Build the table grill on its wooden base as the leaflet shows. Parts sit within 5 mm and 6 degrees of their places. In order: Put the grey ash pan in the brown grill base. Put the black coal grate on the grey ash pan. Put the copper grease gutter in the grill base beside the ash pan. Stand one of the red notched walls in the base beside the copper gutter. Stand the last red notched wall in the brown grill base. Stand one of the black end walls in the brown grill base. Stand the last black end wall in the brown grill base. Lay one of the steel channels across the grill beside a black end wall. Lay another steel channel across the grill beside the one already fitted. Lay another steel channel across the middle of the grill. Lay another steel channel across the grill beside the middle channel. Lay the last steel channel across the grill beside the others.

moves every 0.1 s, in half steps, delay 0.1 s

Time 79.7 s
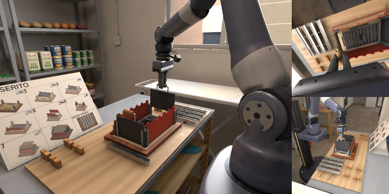C518 R517557454500600503442503419015e550459384

R498552500
R500546498500500500500
R500532500
R502518500
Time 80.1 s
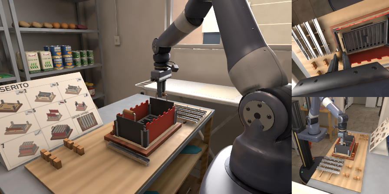C518 R516567454501600502442503419015e547462389

R502508500
R502502498
hold
hold
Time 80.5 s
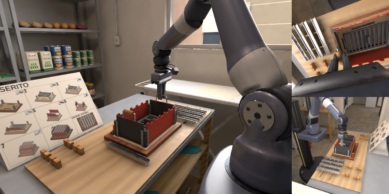C518 R516568454501600503442503419015e547462389

R502498500
hold
hold
hold
R500498498500500500515
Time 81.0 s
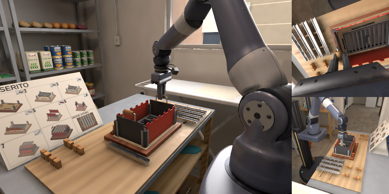C518 R516568454501600502442502419015e547463389

hold
hold
R502500500
hold
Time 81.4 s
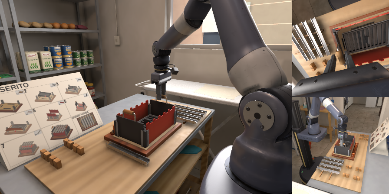C518 R516568454501600502442502419030e547463389

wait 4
R499500496
hold
hold
hold
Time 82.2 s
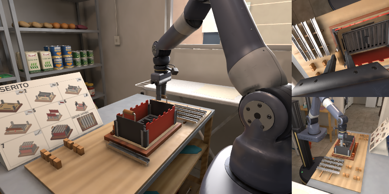C518 R516568454501600502442502419030e547463389

R502462500
R506432501
R530444509
R554476521498500500500
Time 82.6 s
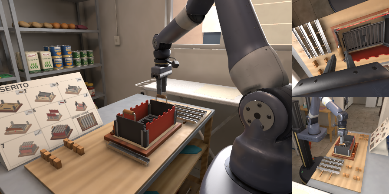C518 R519559455501600503442503419030e550460386

R570508526496500501500
R574534528
R565554523498500500500
R552566517
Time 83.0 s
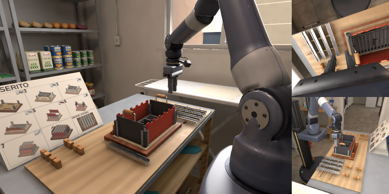C518 R533565461500600500442500419030e555462391

R537576512
R524582508500500502500
R513578504
R506564501500500500500
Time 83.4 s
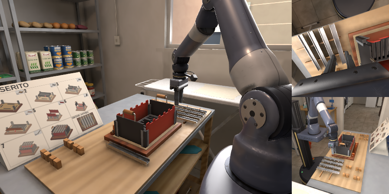C518 R539582463499600500442499419030e556469400

R502546500
R502528500
hold
R500502498
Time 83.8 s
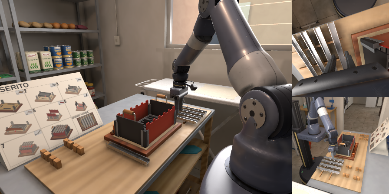C518 R540589463500600500442499418030e555472404

hold
hold
R504510499500500500506
R506522499
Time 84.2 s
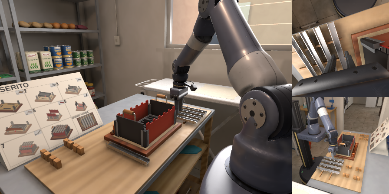C518 R540590463500600500442499418035e555472404

R504536499
R500542500
R500534498
R500516498
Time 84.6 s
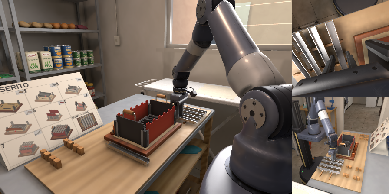C518 R540598463500600499442499418036e554477408

R502504498
R502500500
hold
hold
R500498498500498500464
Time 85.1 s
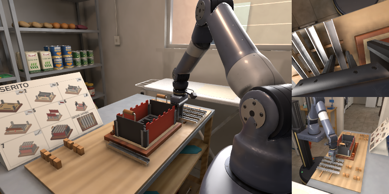C518 R540599463500600500442499418036e554477409

hold
hold
hold
hold
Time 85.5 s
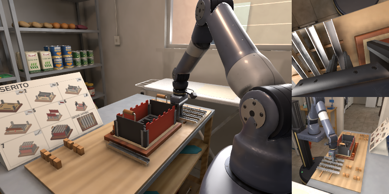C518 R540599463500600499443499418022e554477409

hold
R500466498
R500432498
R499418494
R495418493
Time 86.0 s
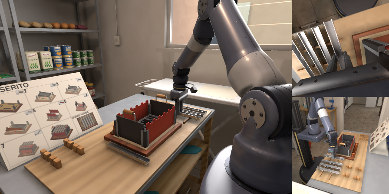C518 R540588463500600500443499418022e555471403

R490418488
R485420484
R478422477
R471428471500502500500
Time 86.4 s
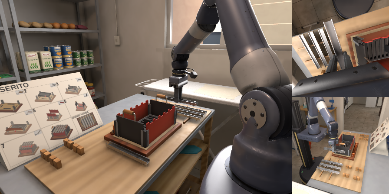C518 R536570460500600500443500418022e556463393

R460438458
R448450448500500500500
R439468440
R432488435
